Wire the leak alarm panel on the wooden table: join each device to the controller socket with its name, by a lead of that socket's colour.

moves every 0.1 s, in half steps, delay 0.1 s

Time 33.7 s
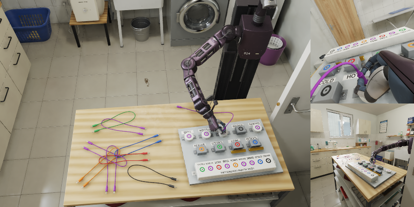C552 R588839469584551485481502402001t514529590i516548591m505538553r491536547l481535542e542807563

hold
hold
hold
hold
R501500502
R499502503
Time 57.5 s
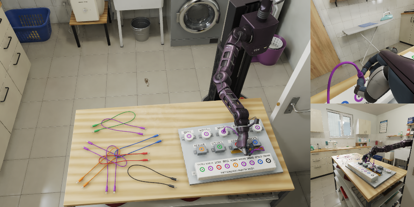C552 R611822421559563449435500424002t514528590i516548592m505538553r492536547l482535542e586801528

R502530503t502507497i501493496
R502520503
hold
hold
R499498503
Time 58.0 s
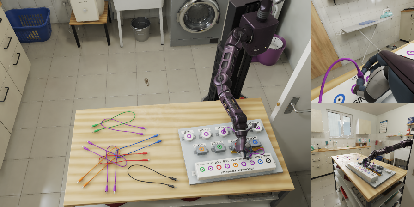C552 R611830421560562449434501425002t516528591i516548592m505538553r492537547l482535542e588804528

hold
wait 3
R501496506
hold
hold
hold
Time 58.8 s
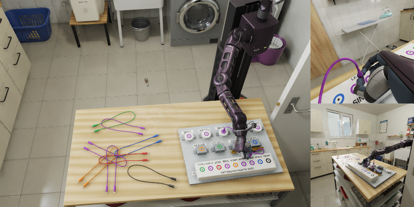C552 R610830422559562449434501425002t516528591i516548592m505538553r492537547l482535542e587804529

R506500501498500501500
R510502496
R518506491497500502500
R522508486495500503500
R525510487495500503500
R520510490497500502500
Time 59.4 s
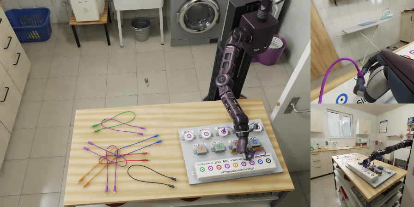C552 R613831420559561447434498425002t516528591i516548592m505538553r492537547l482535542e591804527

R511508495
R504504500
R501502502
hold
hold
